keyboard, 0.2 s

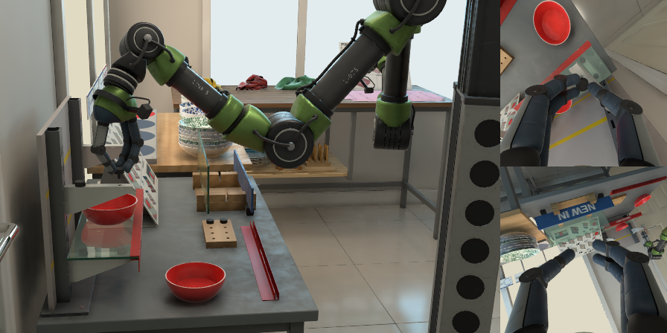R 254 327 1987, -74 54 -41, 29 -31 -91, 25, tips 0 -22 145, 12 21 146, -12 20 146. L -248 344 1189, 0 100 0, -60 0 -80, 11, tips 0 15 145, 12 -14 146, -12 -13 146. Base. Camera 591, 1 28 96, 100 -2 0

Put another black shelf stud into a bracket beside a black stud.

L> f7 w2 e1 x11
